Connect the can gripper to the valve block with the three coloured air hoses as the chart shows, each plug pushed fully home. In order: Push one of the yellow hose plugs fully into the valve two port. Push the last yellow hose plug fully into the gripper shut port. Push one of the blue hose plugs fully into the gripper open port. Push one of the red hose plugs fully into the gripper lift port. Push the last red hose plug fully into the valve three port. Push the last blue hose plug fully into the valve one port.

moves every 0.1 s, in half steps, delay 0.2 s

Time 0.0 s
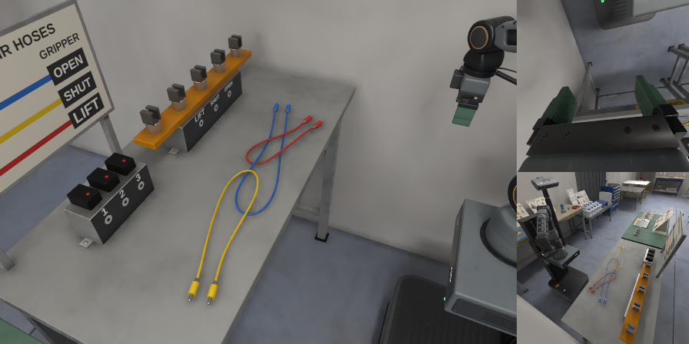C543 R624636448500600500457500410094e650565370

hold
B503500501
B511500503
B522500506
B533500509
B542500512
B550501514
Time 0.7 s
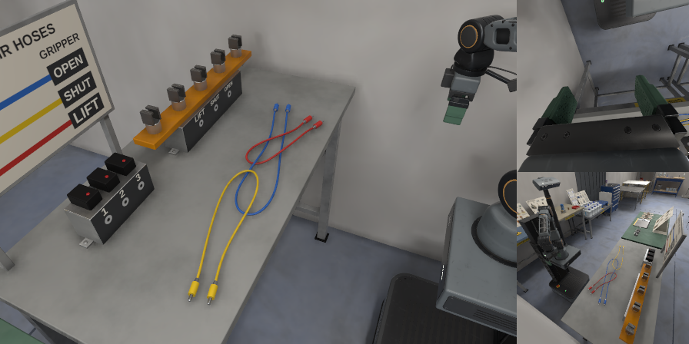C543 R617636450499600500458500409094e646565372

B556501516
B561501516
B565501517
B566501518
B565501517
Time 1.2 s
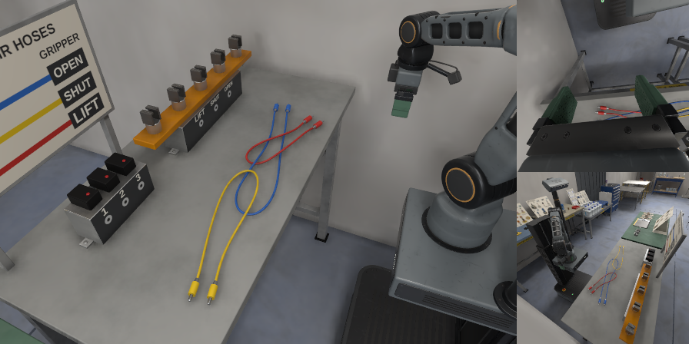C543 R586636460500600500463500407094e620565383

B562501516
B557501515
B551501513
B543501511
B533500508
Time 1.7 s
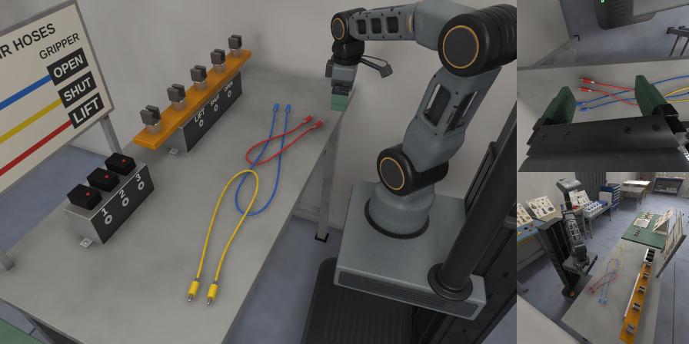C543 R552636468500600500469500405094e588565395

B523500505
B512500503
hold
hold
hold
